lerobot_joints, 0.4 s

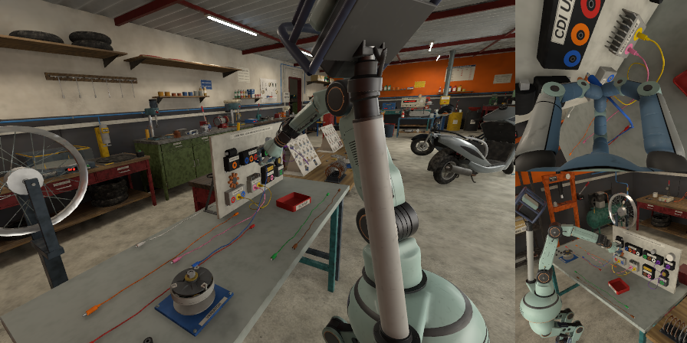R joints 27 6 99 -126 -32 -67, 574 -177 1049, 73 5 -69, -68 -4 -73, 1, tips 0 -6 131, 8 4 134, -9 4 134. Torso joints 142. Base. Camera -164 689 1333, 63 -72 -28, -76 -65 -5
{"j1.pos": 27.0, "j2.pos": 5.8, "j3.pos": 99.5, "j4.pos": -125.9, "j5.pos": -32.4, "j6.pos": -66.8, "grip.pos": 1, "thumb_x.pos": 0.0, "thumb_y.pos": -6.3, "thumb_z.pos": 131.0, "index_x.pos": 8.5, "index_y.pos": 3.6, "index_z.pos": 133.7, "middle_x.pos": -9.0, "middle_y.pos": 3.6, "middle_z.pos": 133.6, "t1.pos": 141.8, "forward.pos": 0.0, "left.pos": 0.0, "turn_left.pos": 0.0}

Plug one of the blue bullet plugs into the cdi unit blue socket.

{"j1.pos": 25.5, "j2.pos": 9.3, "j3.pos": 93.9, "j4.pos": -129.2, "j5.pos": -33.0, "j6.pos": -63.8, "grip.pos": 0, "thumb_x.pos": 0.0, "thumb_y.pos": -2.6, "thumb_z.pos": 128.9, "index_x.pos": -1.5, "index_y.pos": -0.6, "index_z.pos": 126.6, "middle_x.pos": 1.0, "middle_y.pos": -0.5, "middle_z.pos": 126.4, "t1.pos": 141.8, "forward.pos": 0.0, "left.pos": -0.2, "turn_left.pos": 0.0}
